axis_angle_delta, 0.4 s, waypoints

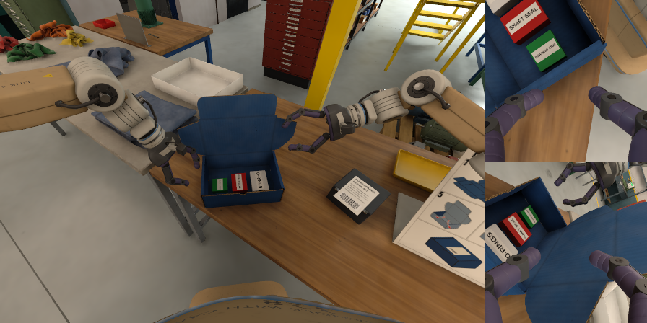R 475 -180 203, 7 92 -38, 51 29 81, 48, tips 0 -33 146, 0 31 146. L 449 107 106, -4 -37 -93, -85 49 -16, 44, tips 0 30 146, 0 -30 147. Base. Head -6 50. Camera 98 -9 565, 64 -7 -77, -11 -99 0

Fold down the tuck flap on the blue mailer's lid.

right position: 1.5 -0.2 1.6; rotation: 0.53 0.43 -0.73 8.6; gripper: 5.4; thumb: 0.0 -0.2 0.0; index: 0.0 0.4 0.0
left position: 0.5 -1.1 0.1; rotation: -0.85 0.38 0.37 16.9; gripper: 4.4; thumb: 0.0 0.0 0.0; index: 0.0 0.0 0.0
base: 0.0 0.0 0.0
